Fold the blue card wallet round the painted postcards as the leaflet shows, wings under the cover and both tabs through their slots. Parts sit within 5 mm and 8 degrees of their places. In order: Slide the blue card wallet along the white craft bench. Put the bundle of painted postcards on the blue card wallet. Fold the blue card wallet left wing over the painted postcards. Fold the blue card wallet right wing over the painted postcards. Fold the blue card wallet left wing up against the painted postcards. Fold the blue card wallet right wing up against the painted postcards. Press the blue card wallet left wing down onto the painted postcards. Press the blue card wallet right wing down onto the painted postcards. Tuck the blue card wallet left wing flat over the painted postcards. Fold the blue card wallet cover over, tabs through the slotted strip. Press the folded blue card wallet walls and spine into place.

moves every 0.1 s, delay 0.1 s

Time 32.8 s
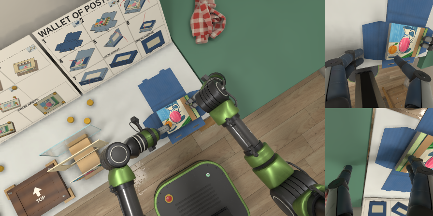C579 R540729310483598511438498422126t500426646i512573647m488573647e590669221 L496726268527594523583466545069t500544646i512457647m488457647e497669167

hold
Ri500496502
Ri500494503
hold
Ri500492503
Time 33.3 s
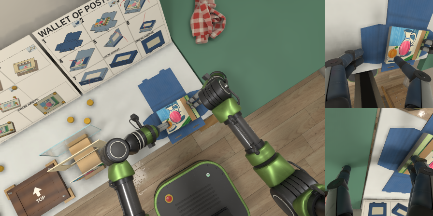C579 R540731311481598509439495421126t500425645i512578645m488574647e590668222 L496728270528594522582465545069t500544646i512457647m488457647e496668170

Ri500491504
Ri500491504 L501501499
Ri500490504 L502503499499500501500
Ri500489504 L505505501499499501500
L508503503
Ri500488505 L510501504
Ri500488505 L509500504
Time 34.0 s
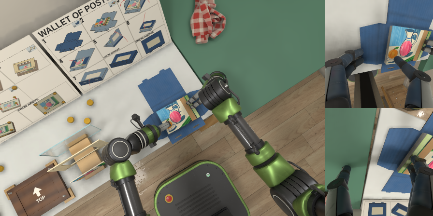C579 R540731311481598508439495421126t500425645i512577645m488574647e590668222 L497729270527594521582466546069t500544646i512457647m488457646e496668170

Ri500487505 L507500503
L505498502i500505500m500505501
Ri500487505 L504496502i500507500m500507501
L504494501i500509500m500509501
Ri500486505 L503492501i500503500m500511500
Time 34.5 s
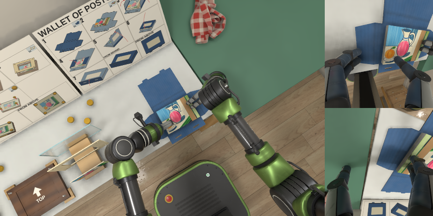C579 R540731310481598508439494421126t500425645i512576646m488574647e590668222 L499728271526594521582467547074t500544646i512455646m488450647e496668170

Ri500485505 L503490501i500499500m500514500
L504489502m500515500
Ri500484505 L505489502m500517499
L507490503m500518499
L508490504m500519499
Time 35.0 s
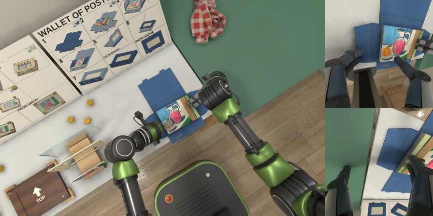C579 R540731310480598508439494421126t500425645i512576646m488574647e590668222 L500724272526594521582467546073t500544646i512457646m488450647e496668170

Ri500484505 L510492505m500520499
L511493506m500522498
L512495507m500522498
Ri500484505 L512497506m500521499
L511500506
